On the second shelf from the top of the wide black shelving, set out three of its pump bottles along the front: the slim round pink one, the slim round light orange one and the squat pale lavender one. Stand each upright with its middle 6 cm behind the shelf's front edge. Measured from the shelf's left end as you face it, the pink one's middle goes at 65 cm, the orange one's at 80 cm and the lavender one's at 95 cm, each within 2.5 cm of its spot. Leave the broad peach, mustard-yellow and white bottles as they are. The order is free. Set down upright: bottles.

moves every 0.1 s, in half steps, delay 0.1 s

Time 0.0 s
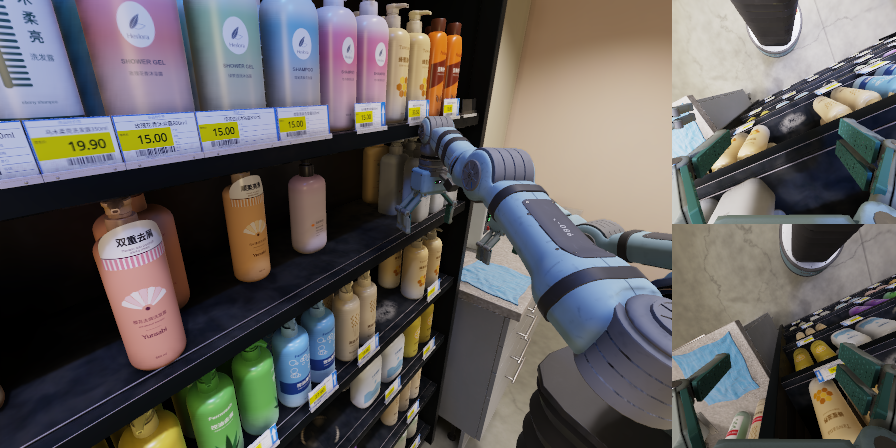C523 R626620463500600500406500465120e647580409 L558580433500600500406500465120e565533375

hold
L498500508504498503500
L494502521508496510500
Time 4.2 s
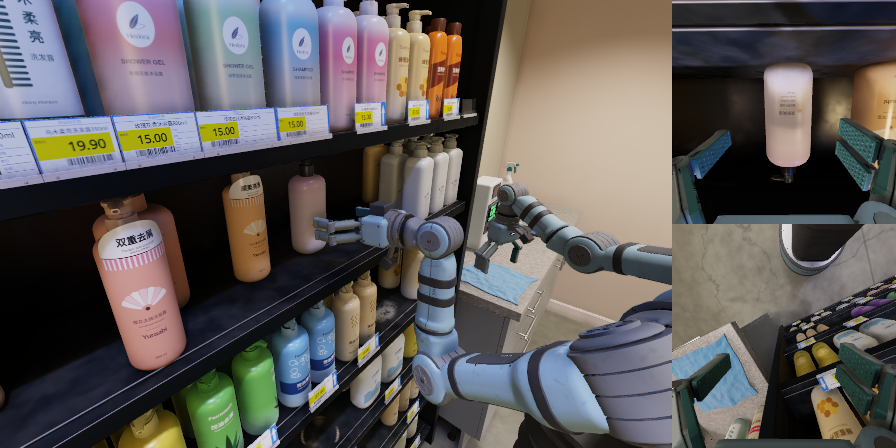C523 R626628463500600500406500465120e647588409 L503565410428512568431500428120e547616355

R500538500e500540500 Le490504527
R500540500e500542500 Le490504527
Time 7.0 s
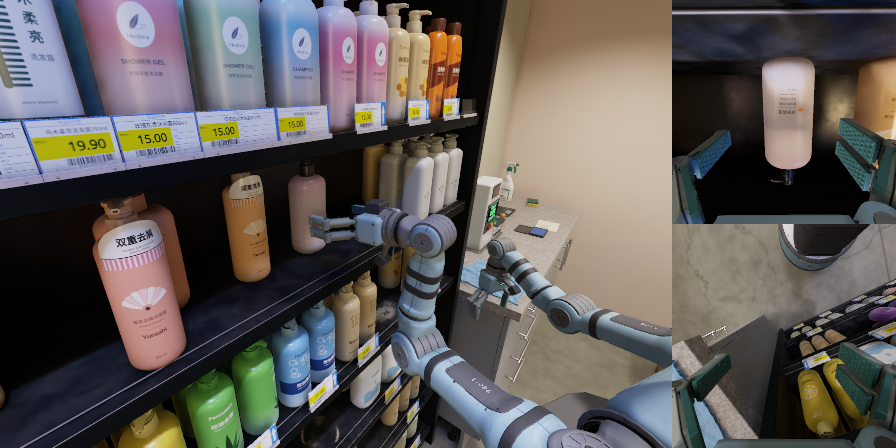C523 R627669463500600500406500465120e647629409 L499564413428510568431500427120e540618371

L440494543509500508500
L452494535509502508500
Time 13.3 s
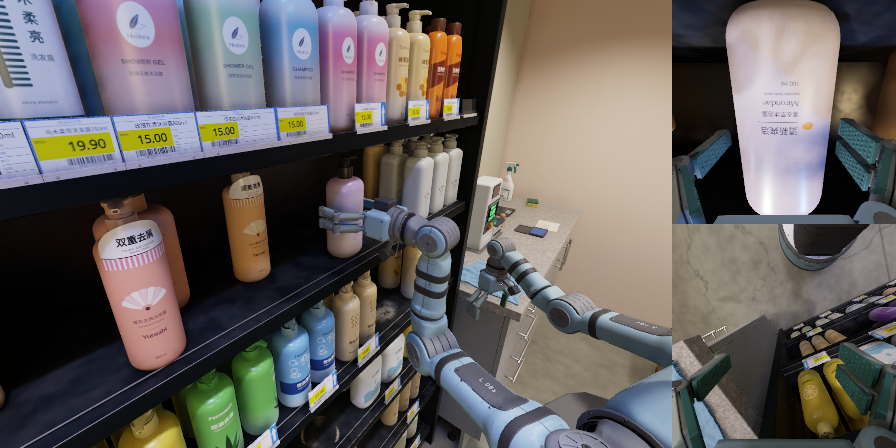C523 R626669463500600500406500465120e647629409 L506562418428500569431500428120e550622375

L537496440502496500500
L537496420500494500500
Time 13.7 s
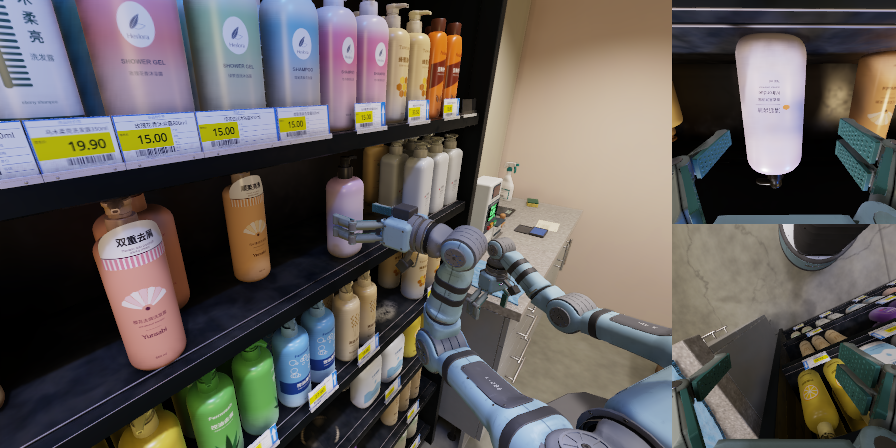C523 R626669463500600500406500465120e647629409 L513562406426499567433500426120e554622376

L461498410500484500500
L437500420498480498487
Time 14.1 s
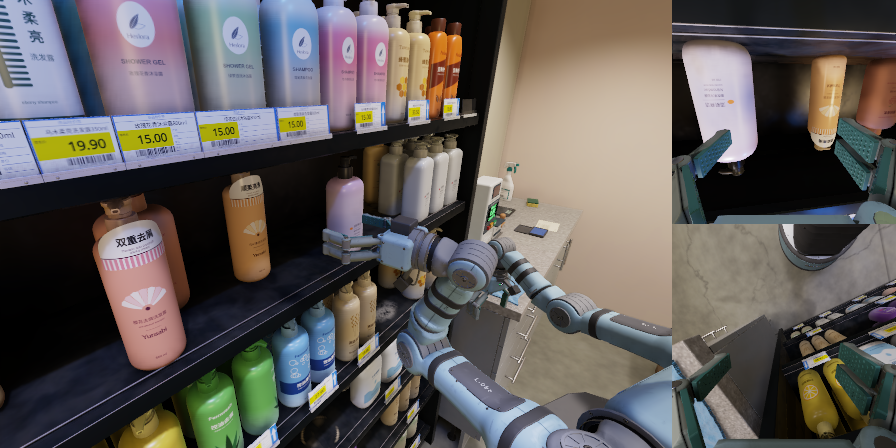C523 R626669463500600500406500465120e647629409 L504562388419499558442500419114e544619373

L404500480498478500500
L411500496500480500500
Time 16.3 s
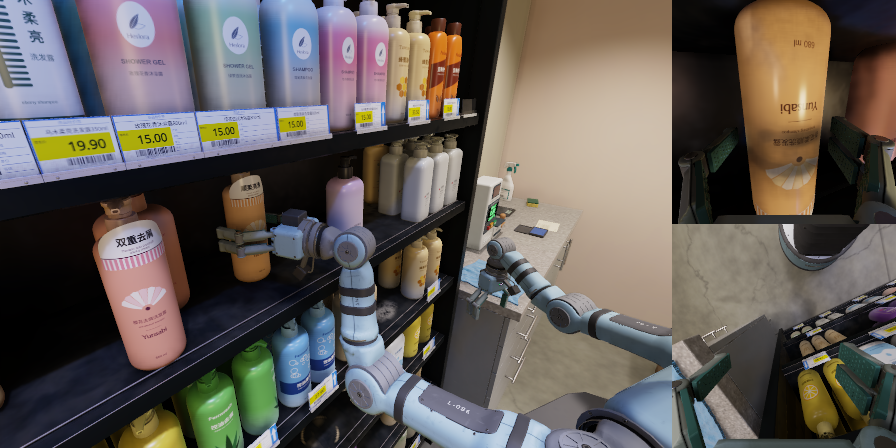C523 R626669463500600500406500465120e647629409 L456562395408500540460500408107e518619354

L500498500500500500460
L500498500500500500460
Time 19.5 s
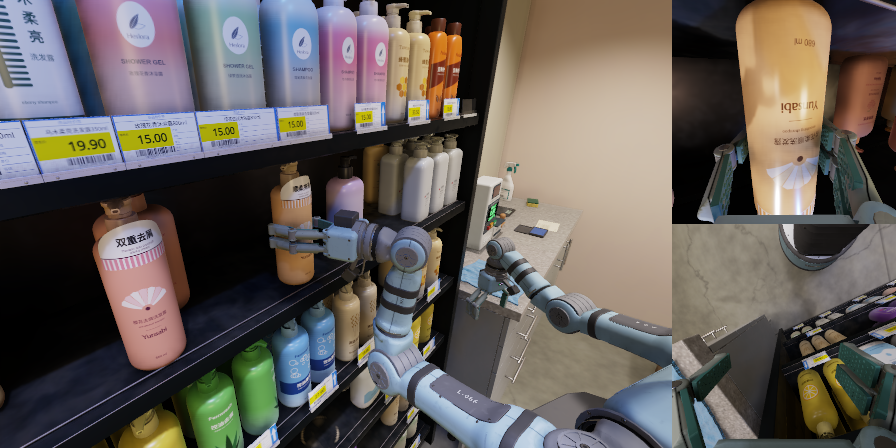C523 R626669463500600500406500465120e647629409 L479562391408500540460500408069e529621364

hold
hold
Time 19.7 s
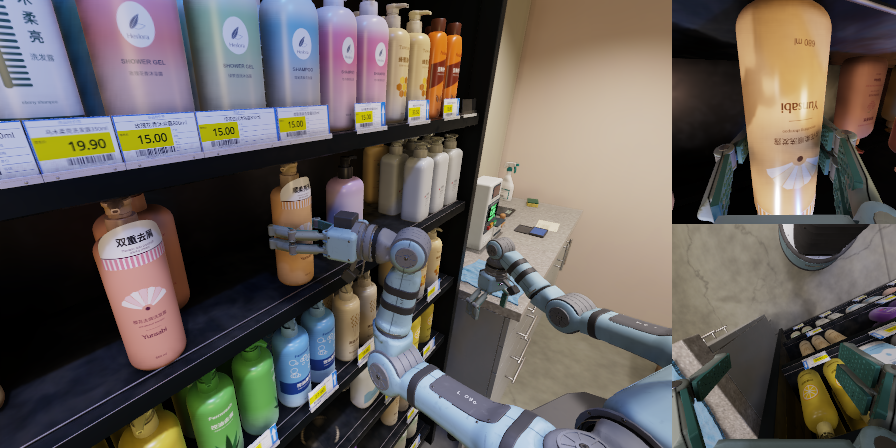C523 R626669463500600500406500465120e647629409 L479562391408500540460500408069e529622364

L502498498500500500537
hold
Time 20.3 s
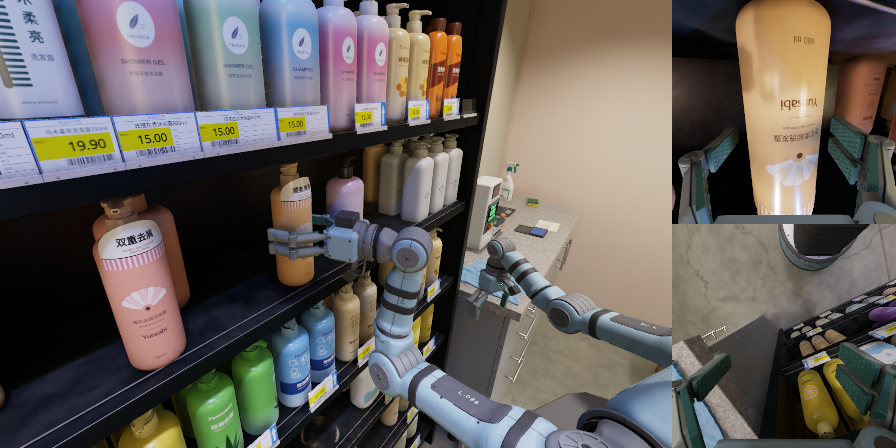C523 R626669463500600500406500465120e647629409 L479562391408500540460500408107e529622364

hold
hold
hold
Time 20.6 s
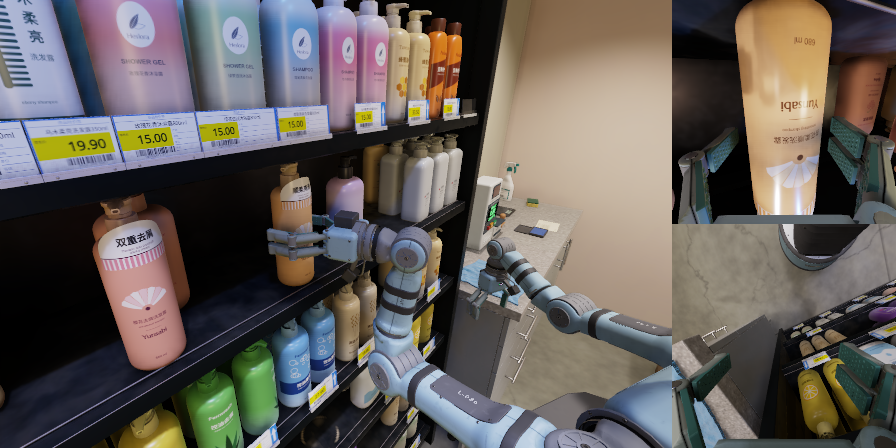C523 R626669463500600500406500465120e647629409 L479562391408500540460500408107e529622364

hold
L500500500
hold
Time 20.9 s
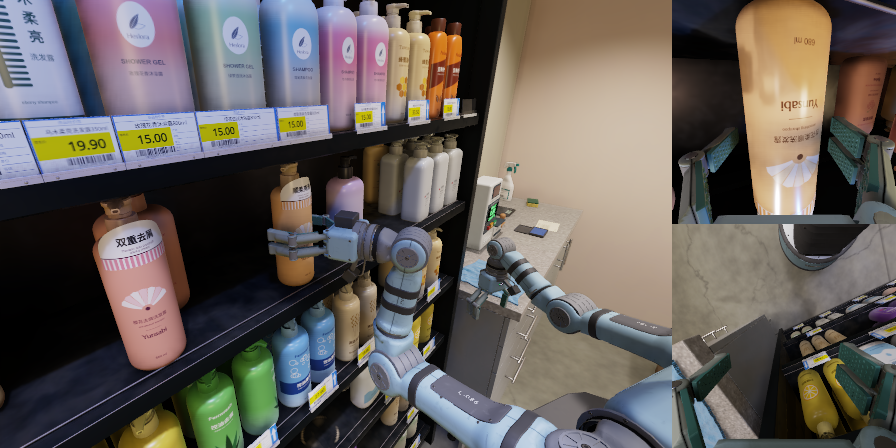C523 R626669463500600500406500465120e647629409 L479562391408500540460500408107e529622364

hold
L520500490502502502500
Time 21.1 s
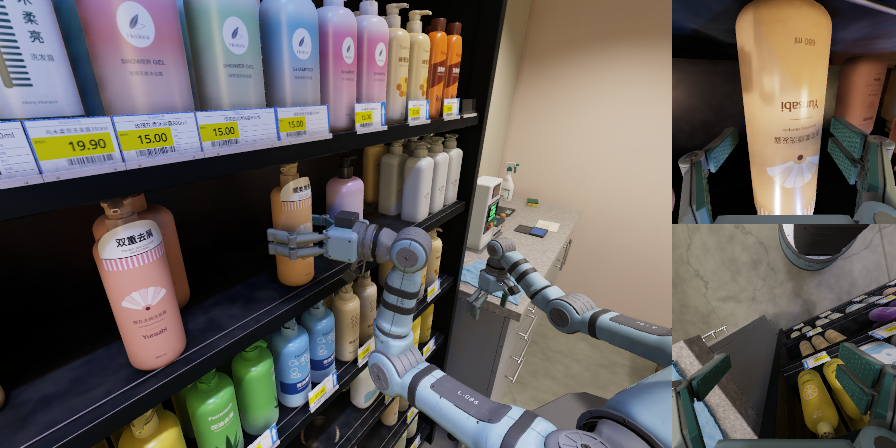C523 R626669463500600500406500465120e647629409 L479562391408500540460500408107e529622364

L544498476505502505500
L558496457505500507500
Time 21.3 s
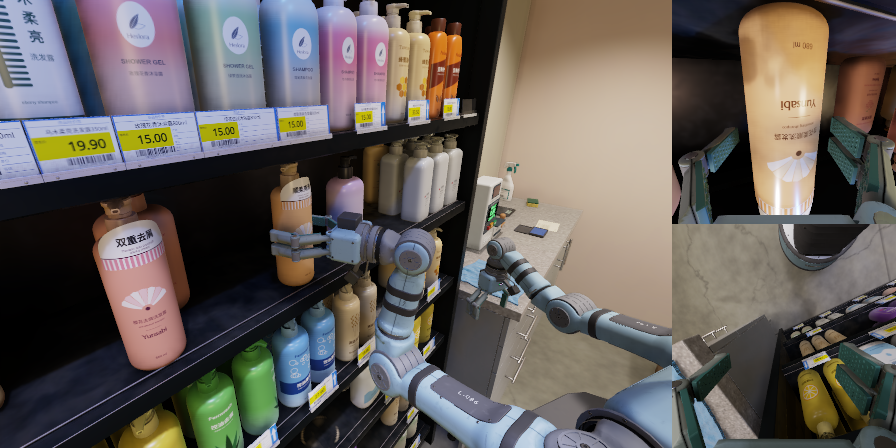C523 R626669463500600500406500465120e647629409 L482562390409499541459500409107e529622364

L560494439504498509500
L547494422504494509500
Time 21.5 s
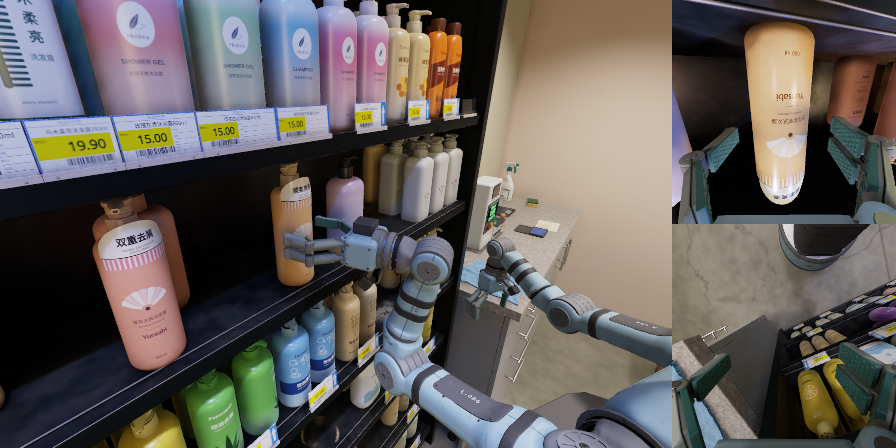C523 R626669463500600500406500465120e647629409 L488561384409495541459501409107e532623366

L524492413505492507500
L490490408503486507500
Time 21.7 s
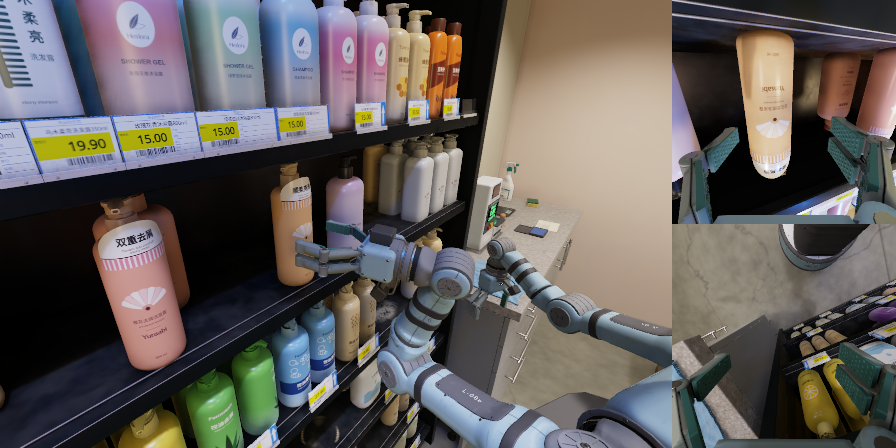C523 R627669463500600500406500465120e647629409 L493561376409491539460501408107e533624366

L459490410501482504500
L438490416502478502500
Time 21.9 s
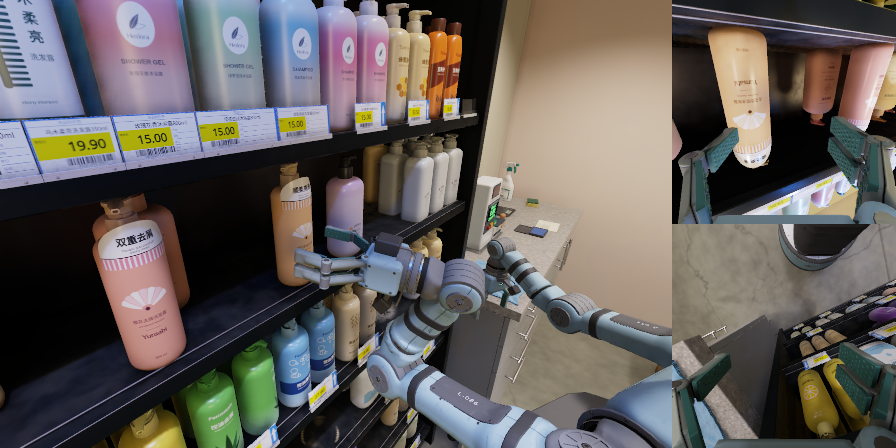C523 R627669463500600500406500465120e647629409 L491560367407488535465501406107e528622363

L425490419502476502500
L419492426500476500500
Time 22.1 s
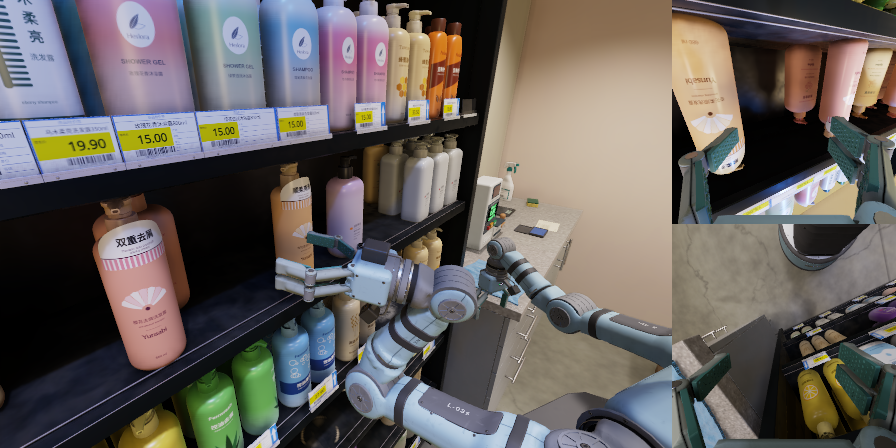C523 R626669463500600500406500465120e647629409 L484559358405487527472501404107e518621353

L418492430500476500500
L421496437500478500500e450498377
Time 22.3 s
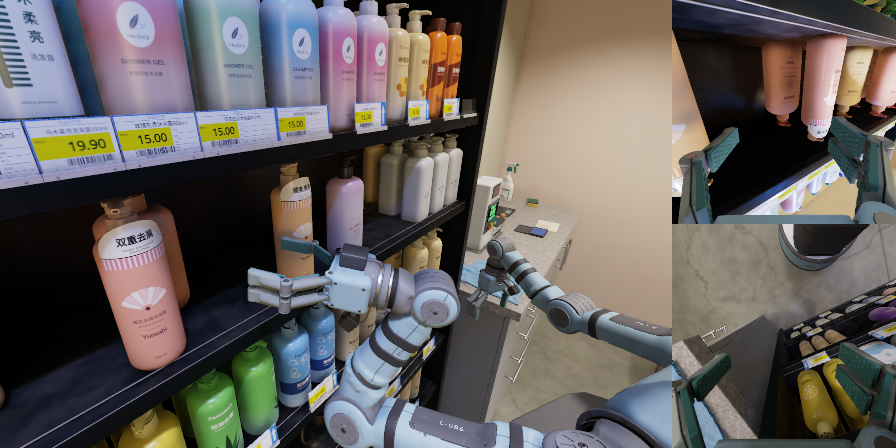C523 R626669463500600500406500465120e647629409 L475558351403487519480501402107e509620341

L428500442500482500500e462496376
L444504456498488502500
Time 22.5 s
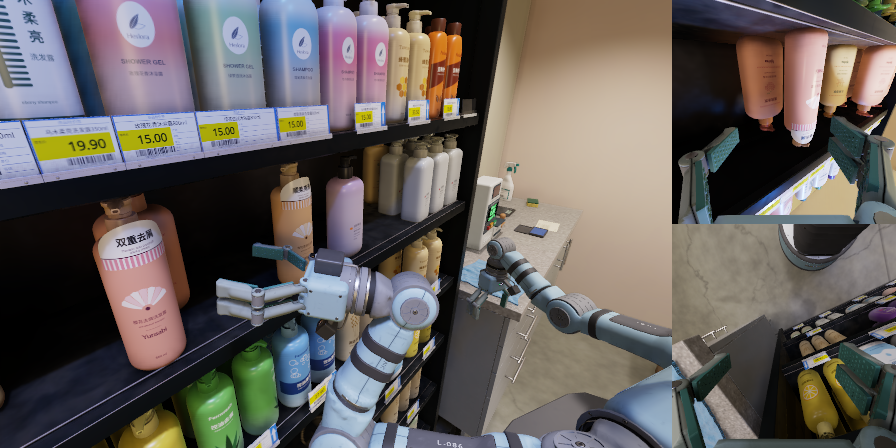C523 R626669463500600500406500465120e647629409 L465558343401487510489501401107e501619321

L462502468498492502500
L483502484
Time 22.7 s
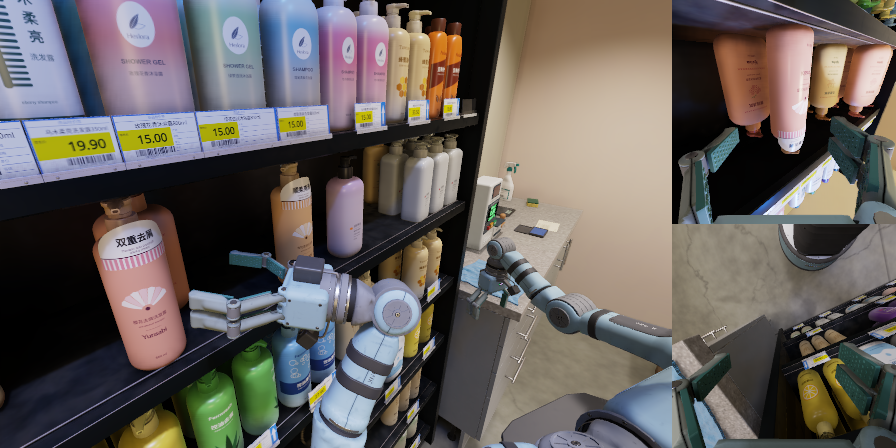C523 R626669463500600500406500465120e647629410 L461558340401486508492500400107e500619315

L495500495500498500500
hold
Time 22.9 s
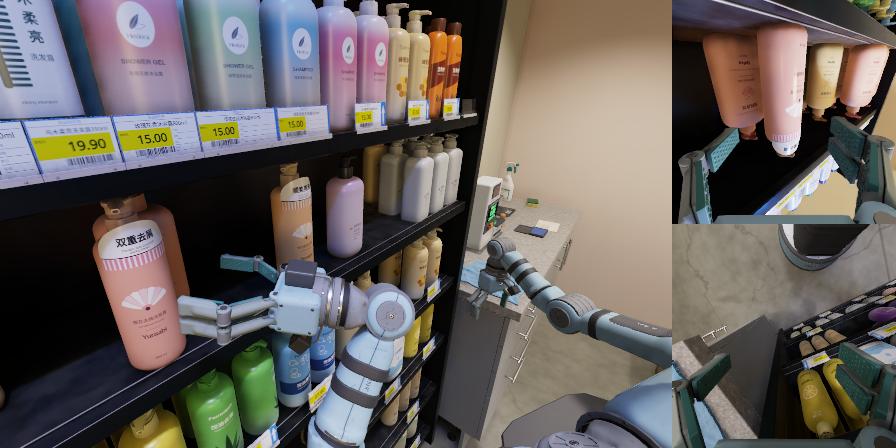C523 R626669463500600500406500465120e647629410 L460558339401486507493500400107e499618309

hold
hold
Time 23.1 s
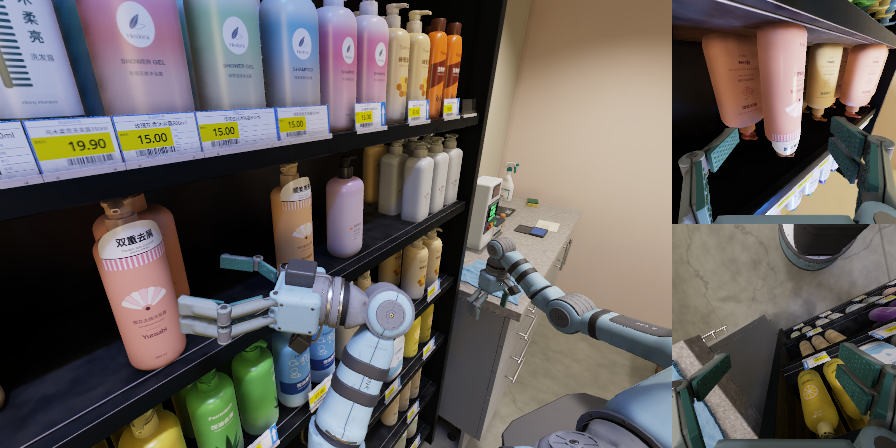C523 R626669463500600500406500465120e647629410 L460558339401486506494500400107e499618309

hold
L477506501499504494500
L452512506497510485500
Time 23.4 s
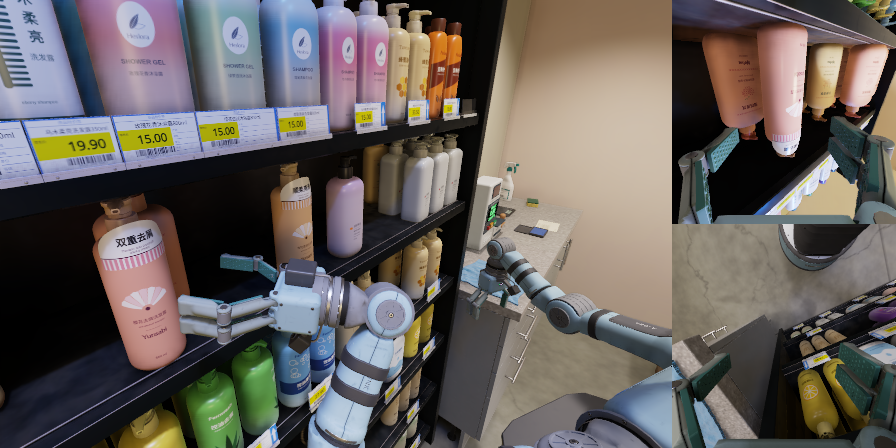C523 R626669463500600500406500465120e647629409 L460558339401486506494500400107e499618310

L427520507497516477500
L417522507497518475500
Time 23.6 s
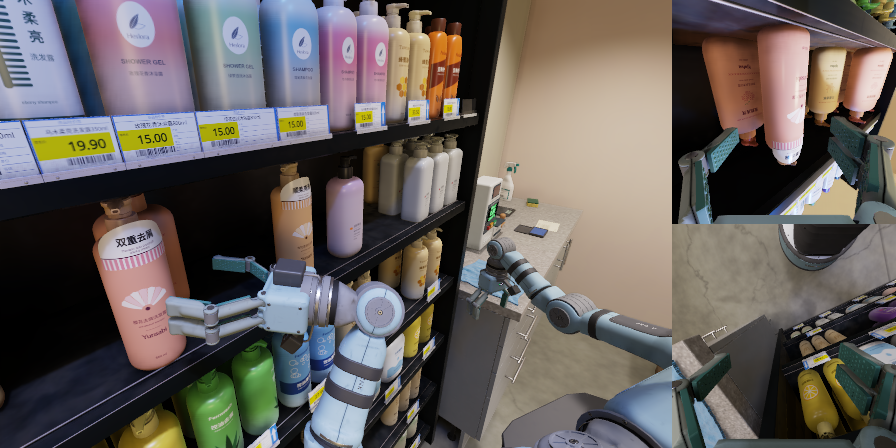C523 R626669463500600500406500465120e647629409 L453560340401493511489500401107e499615303

L425520507497516477500
L439516508498514481500
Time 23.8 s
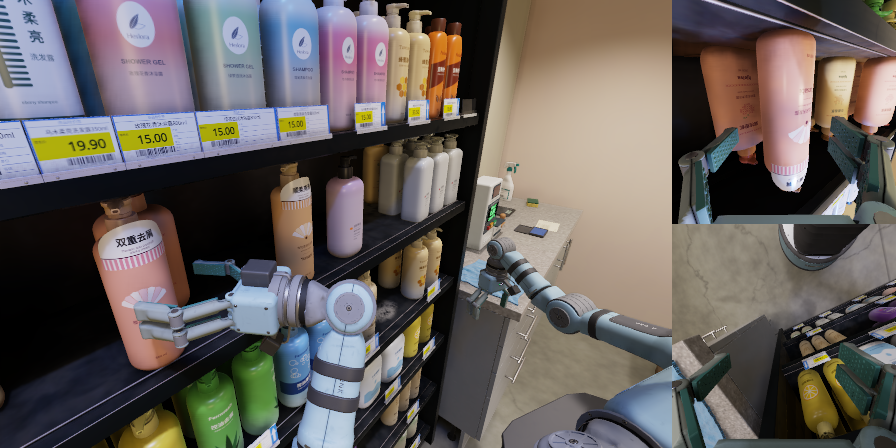C523 R626669463500600500406500465120e647629410 L446562340401500515485500401107e499614302

L456512507499512487500
L472508507498508491500
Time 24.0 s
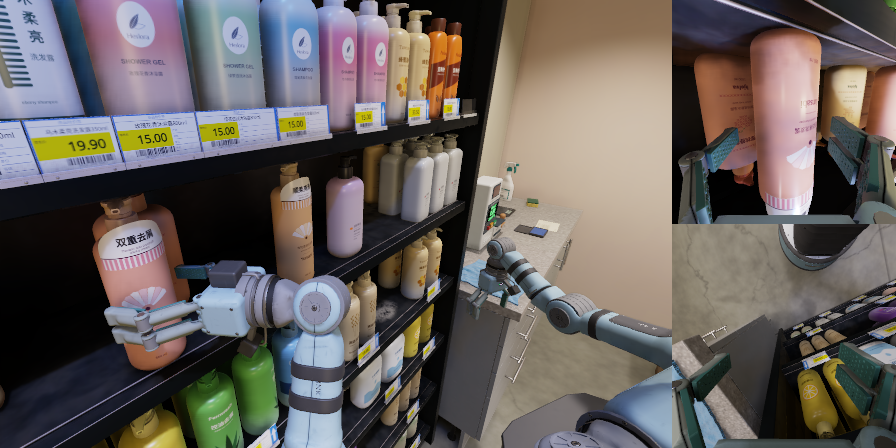C523 R626669463500600500406500465120e647629409 L439564341402508520480500402107e499613303

L487504503
hold
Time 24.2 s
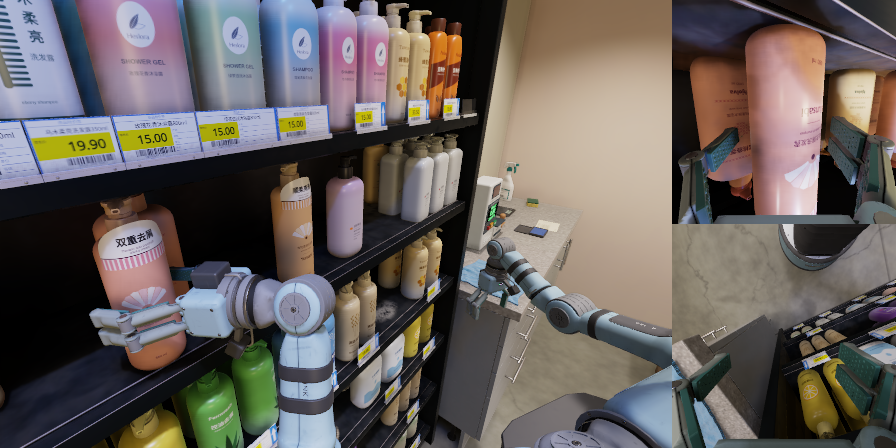C523 R626669463500600500406500465120e647629409 L435565342403512523476500403107e499612303

hold
L500498498500500500460
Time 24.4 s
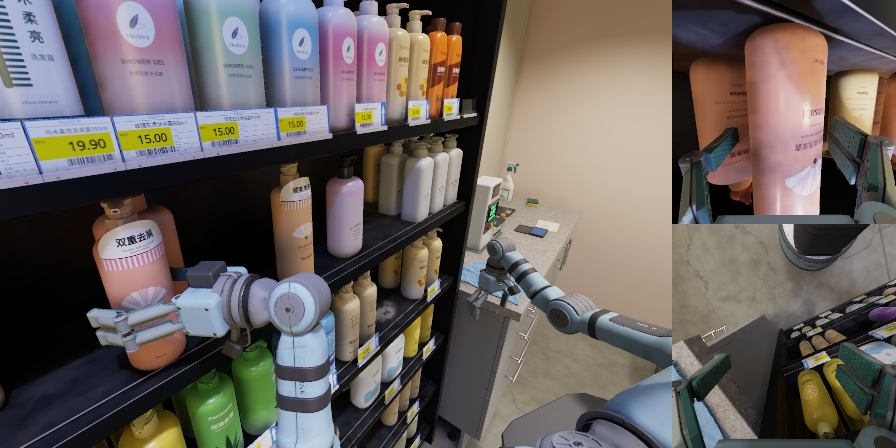C523 R626669463500600500406500465120e647629409 L435565342404512524476500403107e499612304

L500498498500500500460
L502500500500500500460
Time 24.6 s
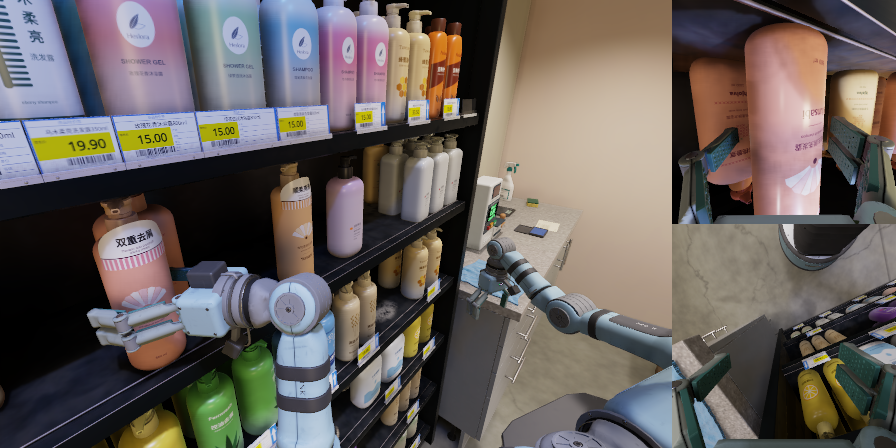C523 R626669463500600500406500465120e647629409 L435565342404512524476500403105e499612304

L502500500500500500460
L500500500500500500460
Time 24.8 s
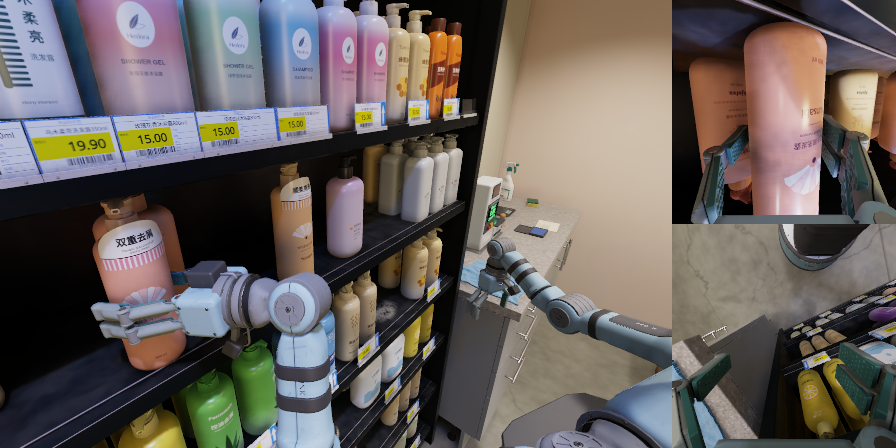C523 R626669463500600500406500465120e647629409 L435565342404512524476500403073e499612304

L500500502500500500490
L500498502500500500490
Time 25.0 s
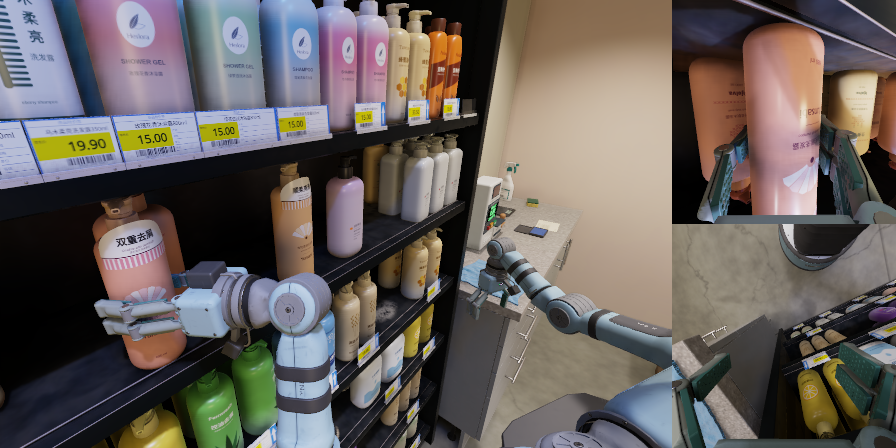C523 R626669463500600500406500465120e647629409 L435565342404512524476500403070e499612304

L500488500500500500490
L500478500
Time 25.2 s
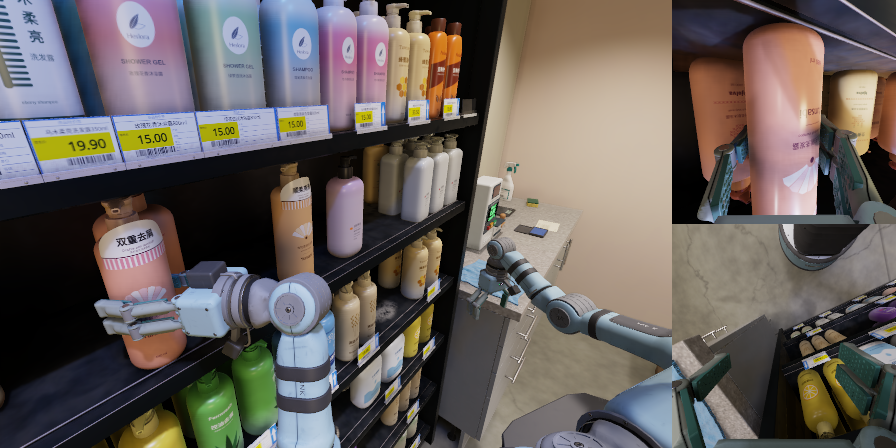C523 R626669463500600500406500465120e647629409 L435565342404512524476500403069e499612304

L504478501
hold
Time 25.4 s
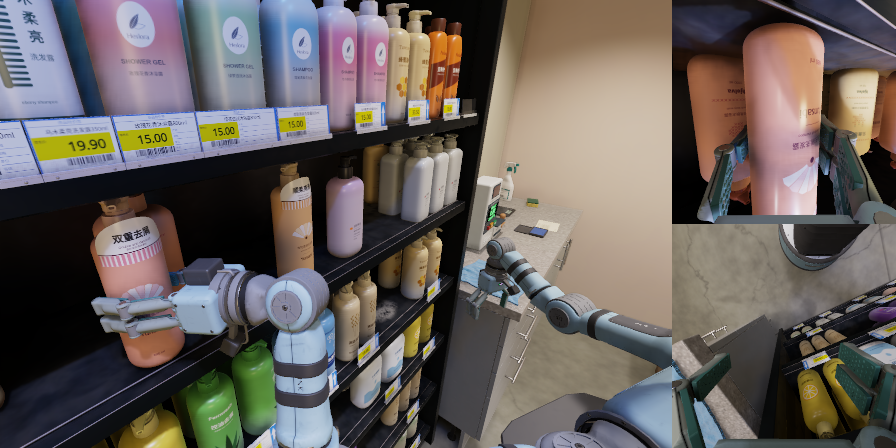C523 R626669463500600500406500465120e647629409 L434563342404513524476500403069e499612308

L508490500
hold
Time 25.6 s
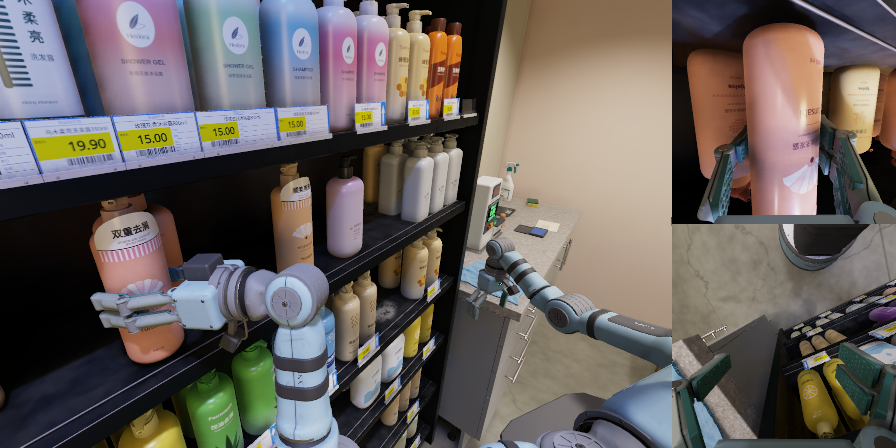C523 R626670463500600500406500465120e647629409 L434562342404513524476500403069e499611310

hold
hold
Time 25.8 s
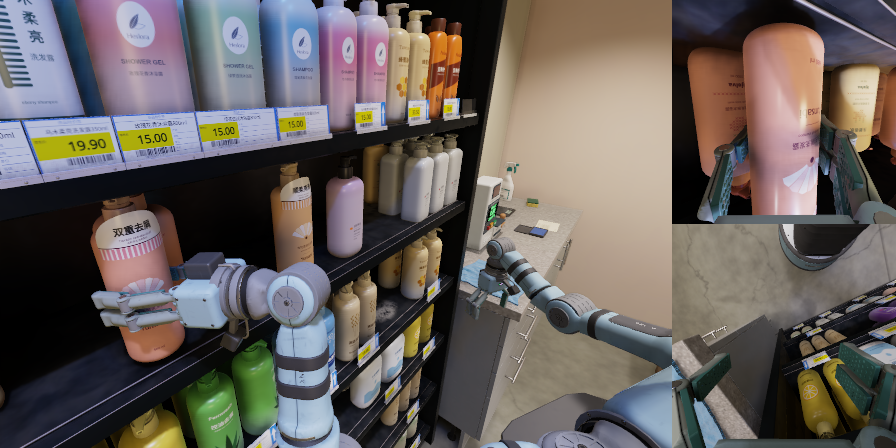C523 R626669463500600500406500465120e647629409 L434562342404513524476500403069e499611310

L504494499
L510494502500502500500
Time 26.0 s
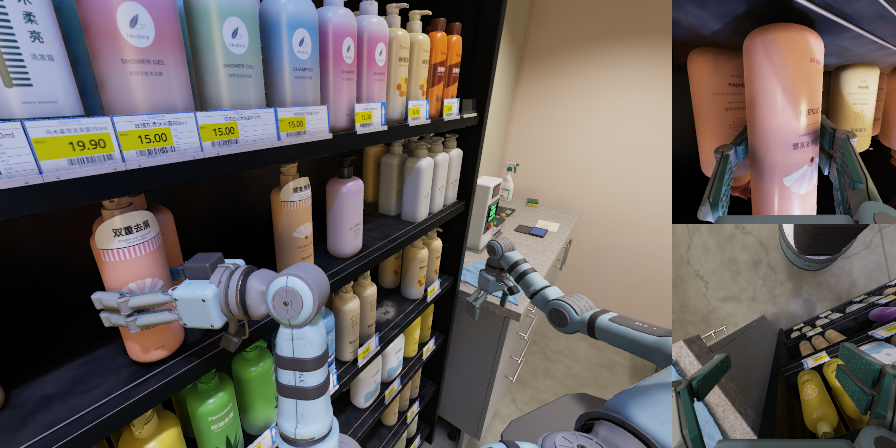C523 R626669463500600500406500465120e647629409 L434562342404513524476500403069e499611310

L516494511500506500500
L527494526502512502500
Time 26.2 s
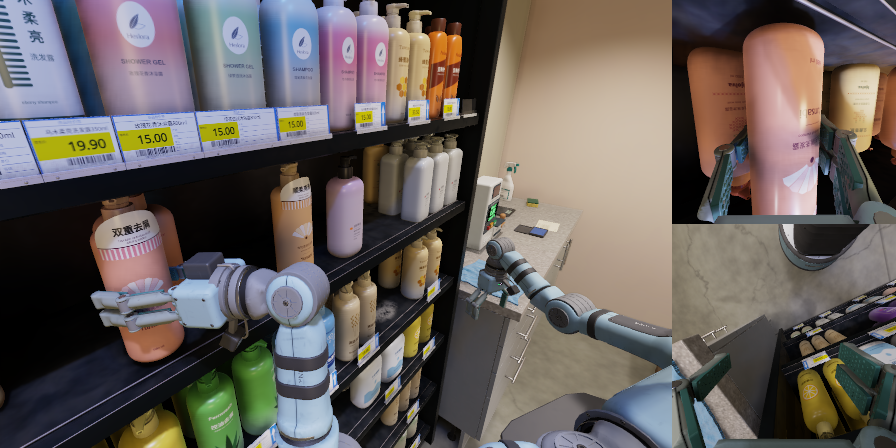C523 R626669463500600500406500465120e647629409 L435562342404513524476500403069e499611310

L540494545502520502500
L549496559500526500500
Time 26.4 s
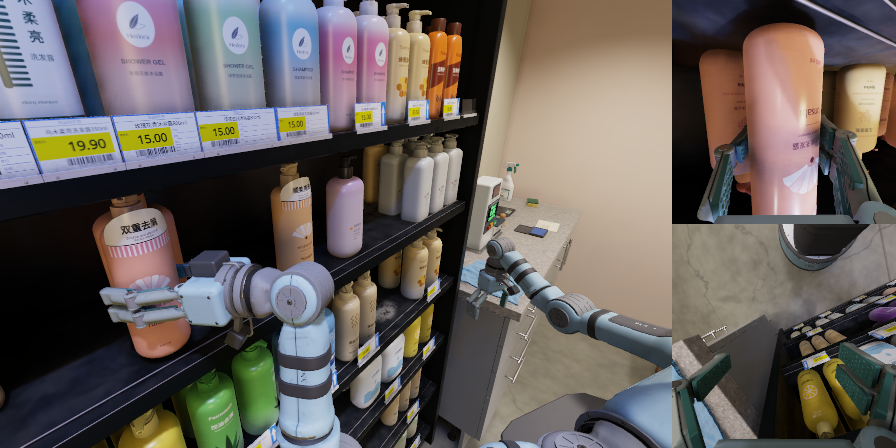C523 R626669463500600500406500465120e647629409 L437562345405512528472500404069e499611310

L556496567500530500500
L556496565500530500500
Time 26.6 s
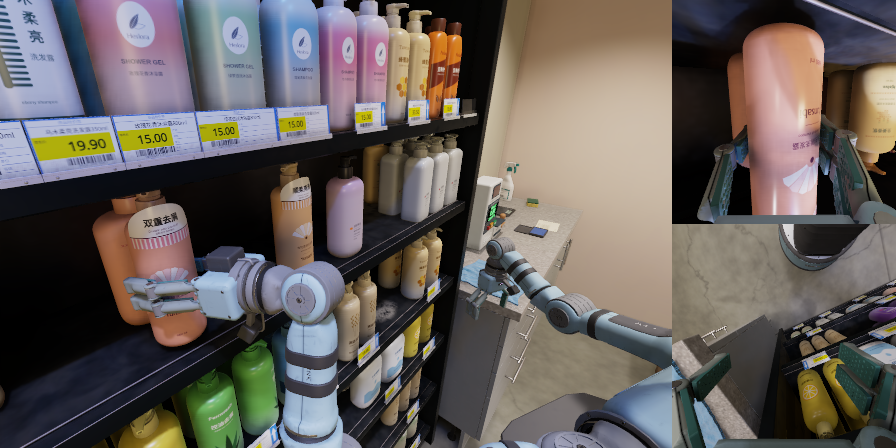C523 R626669463500600500406500465120e647629409 L442562351408512536463501407069e499612312

L550496555500526500500
L539498541500520500500
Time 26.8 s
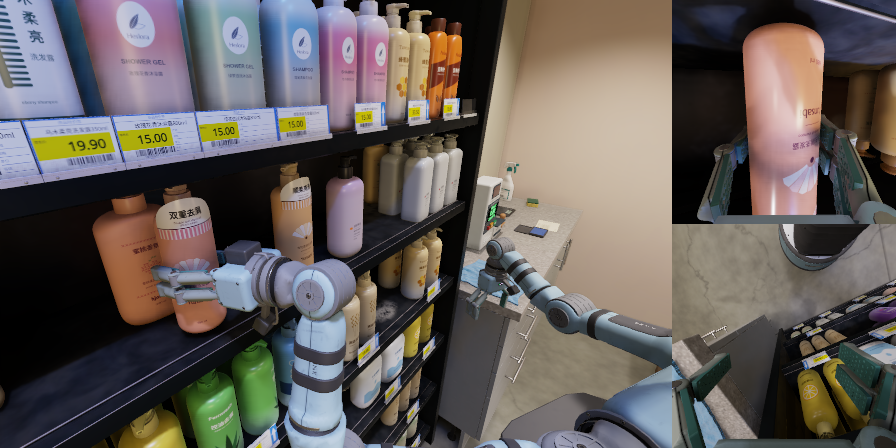C523 R626669463500600500406500465120e647629409 L447562358412512546454500411069e499612314

L527502528500514500500
L516506513500508500500
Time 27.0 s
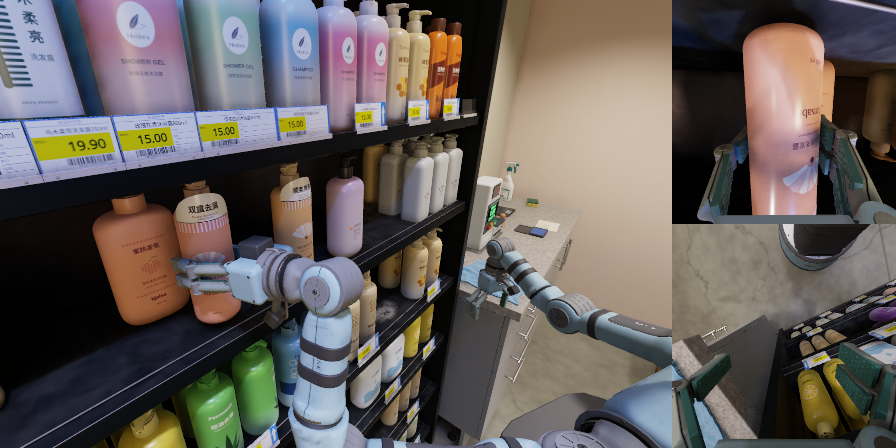C523 R626669463500600500406500465120e647629409 L451562363416512552447500415069e500613315

L507510504
L504508499
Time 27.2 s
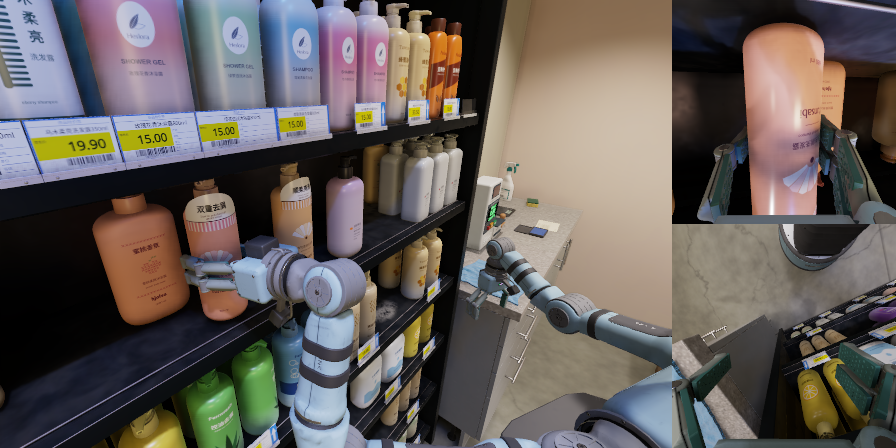C523 R626669463500600500406500465120e647629409 L453563365417513555445501417069e499613315

hold
hold
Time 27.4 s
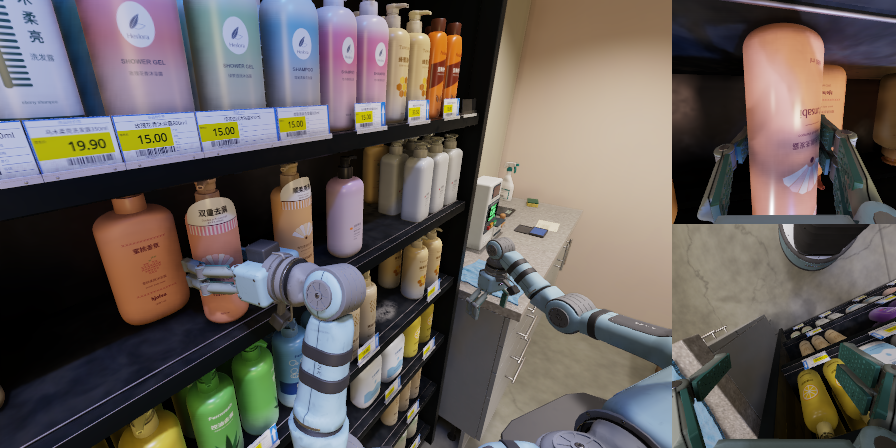C523 R626669463500600500406500465120e647629410 L453565365417512555445500417069e499614312

hold
L502498498500500500537
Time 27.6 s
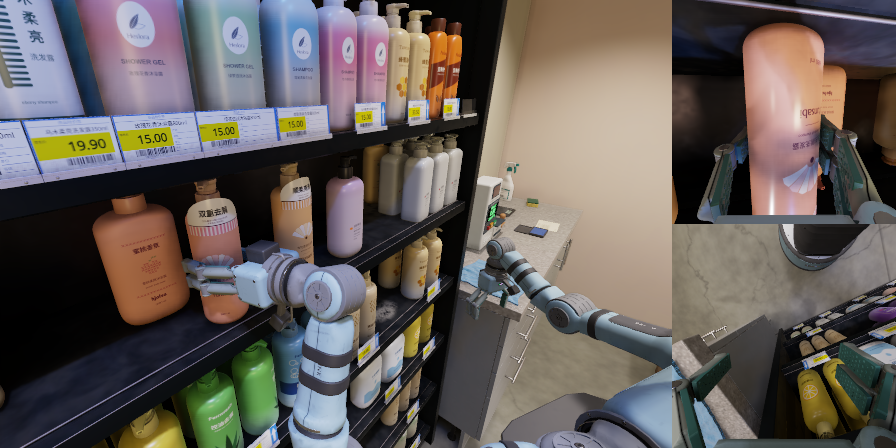C523 R626669463500600500406500465120e647629410 L453565365418512555444500417069e499614312

hold
hold
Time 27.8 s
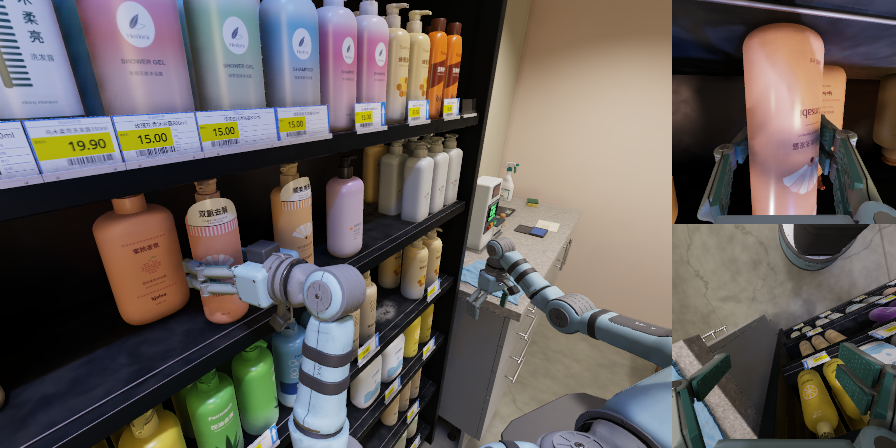C523 R626669463500600500406500465120e647629410 L453565365418512555444500417070e499614312

hold
hold
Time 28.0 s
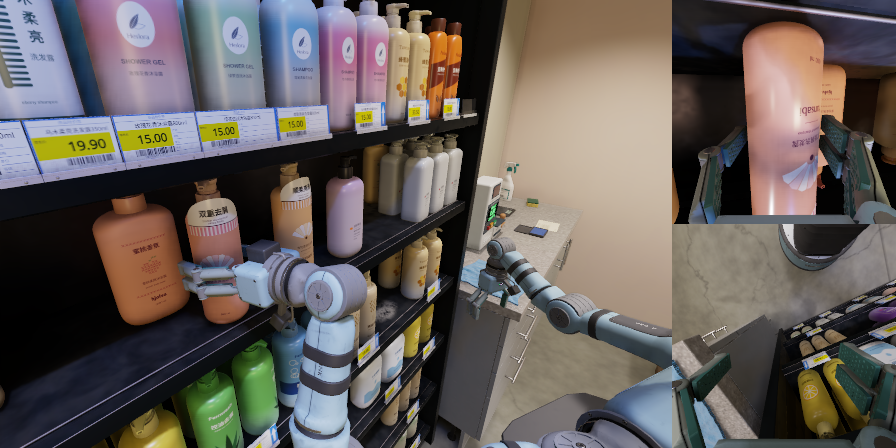C523 R626669463500600500406500465120e647629409 L453564364418512555444500417097e499614312

hold
hold
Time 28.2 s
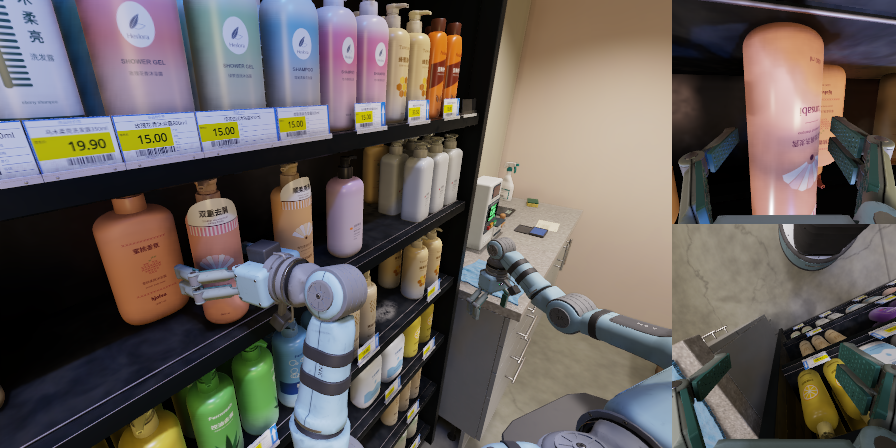C523 R626669463500600500406500465120e647629409 L453565365418512555444500417107e499614312

hold
L521500486502496502500
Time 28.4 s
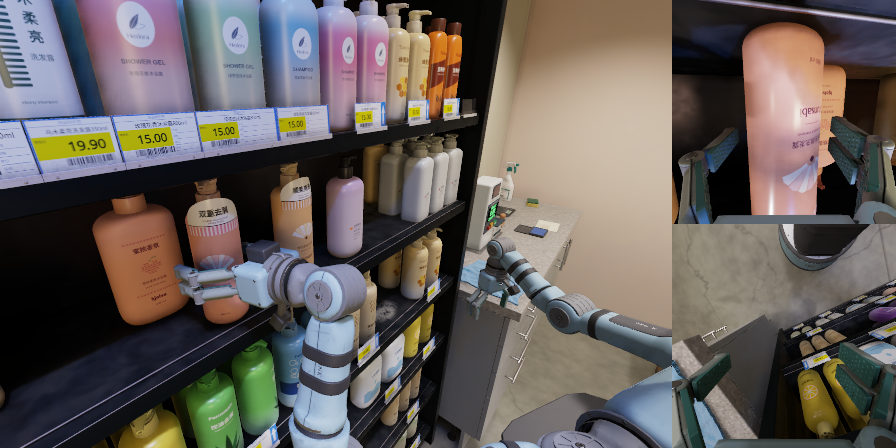C523 R626669463500600500406500465120e647629409 L453565365418512555444500417107e499614312

L543498472503492507500
L566498456504490509500
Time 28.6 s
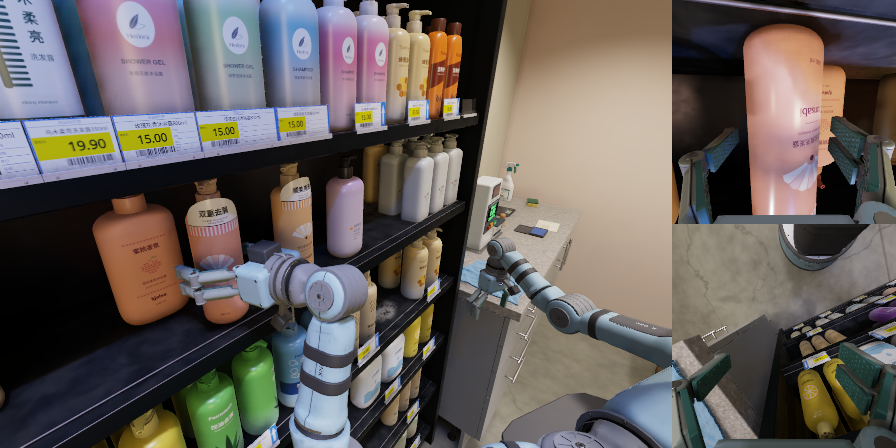C523 R626669463500600500406500465120e647629409 L454565364417512554445501416107e499614311

L580496447505490507513
L583498446505492507500
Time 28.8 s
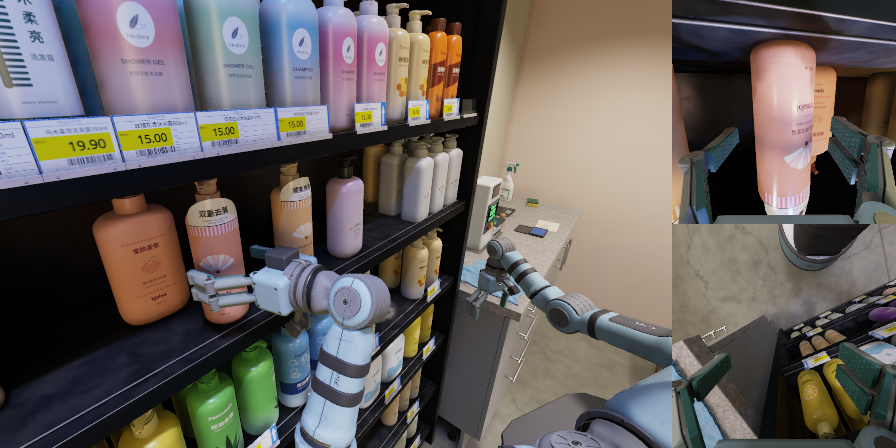C523 R626670463500600500406500465120e647629410 L461564360414508551449500414107e499613304

L572500449503492507500
L557502459502492509500
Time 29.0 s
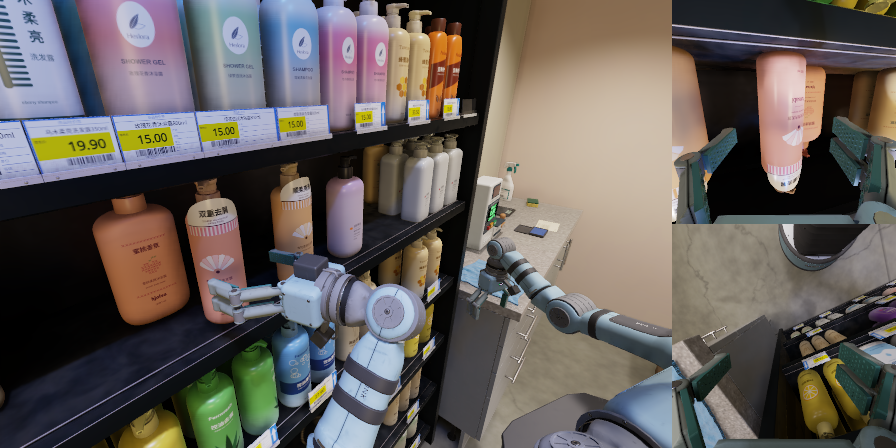C523 R626669463500600500406500465120e647629410 L470564354412504548452501412116e499610297

L539500471503492507500
L520502484
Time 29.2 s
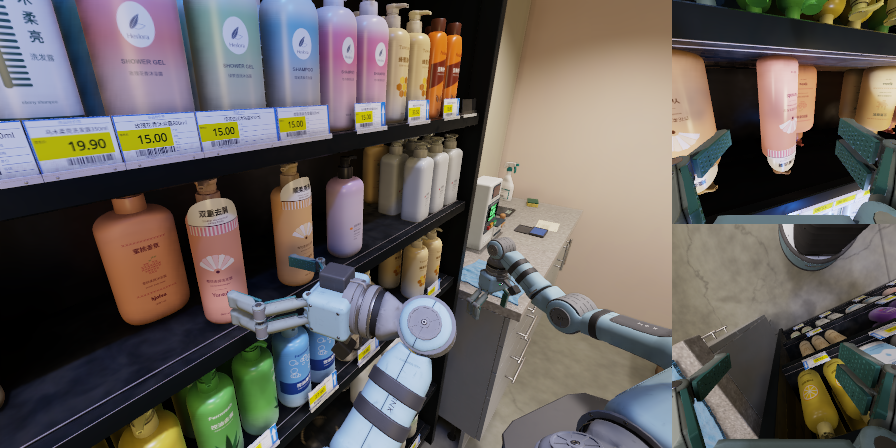C523 R626669463500600500406500465120e647629410 L476564349411500545455500411120e500607291

hold
L500500498500500500500
